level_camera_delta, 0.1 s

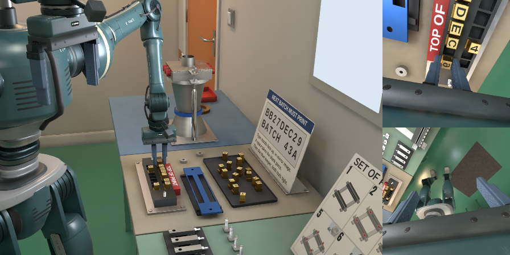R -202 229 736, 0 100 0, -46 0 -89, 110. L -104 697 1410, 0 100 1, -98 0 -22, 21. Base. Camera 749, 0 38 93, 100 0 0

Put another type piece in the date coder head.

R500500500 L502488500500501500500 B500500500
